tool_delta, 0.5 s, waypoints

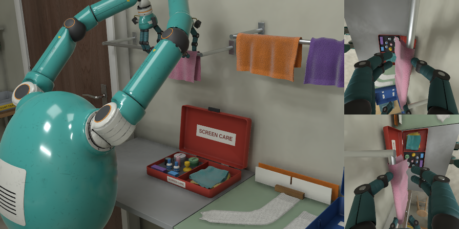R 58 292 1707, 18 96 21, -64 27 -71, 38, tips 0 -27 145, 12 28 147, -12 28 147. L -84 293 1840, 18 97 19, 65 -26 71, 39, tips 0 29 145, 12 -27 147, -12 -28 147. Base. Camera 846, -1 31 95, 100 4 0

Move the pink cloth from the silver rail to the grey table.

R500500505499500500499t500500501i500500500m500500500 L500500504500500500498t500497499i500500500m500500500 B500500500
